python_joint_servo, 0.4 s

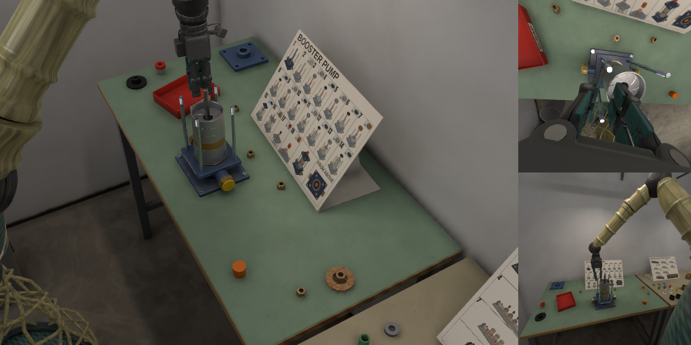R joints 142 16 14 110 -37 -47 -108, 685 -232 247, -9 -9 -99, -64 -76 13, 24. Torso joints 705. Base. Camera -225 -954 1112, 60 36 -71, 52 -86 0
arm.servo_j([2.477, 0.278, 0.248, 1.914, -0.648, -0.818, -1.891])
arm.gripper.move(0.024)
torso.move(0.705)
base.move(0.000, 0.000, 0.000)

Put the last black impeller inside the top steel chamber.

arm.servo_j([2.451, 0.226, 0.329, 1.832, -0.610, -0.884, -1.902])
